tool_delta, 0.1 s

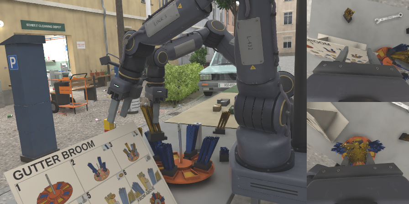R -13 229 928, -10 99 -2, -28 -1 96, 37. L -119 171 755, -36 92 17, 42 0 91, 59. Base. Camera 473, -1 18 98, 100 6 0

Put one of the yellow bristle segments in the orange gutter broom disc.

R494499560500501505482 L500501500500500500500 B500500500
